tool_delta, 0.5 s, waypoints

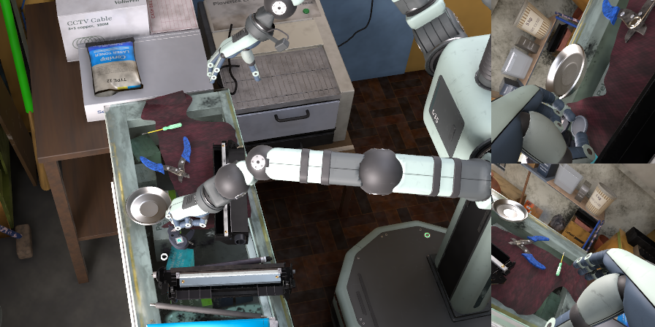R 9 1342 1226, 2 97 -25, -100 0 -5, 81, tips 13 -11 103, 17 89 104, 3 89 106, -10 90 103. L -88 1492 934, 0 100 -8, 99 -1 -10, 11, tips 15 -23 90, 14 -55 92, 6 -37 54, -8 -35 49. Camera 1500, 2 80 59, 100 -2 0

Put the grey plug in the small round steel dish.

R500500500500500500500t500500499i500500501m500501500r500500500 L497499470500500500489t500497498i500505498m500500500r500500500
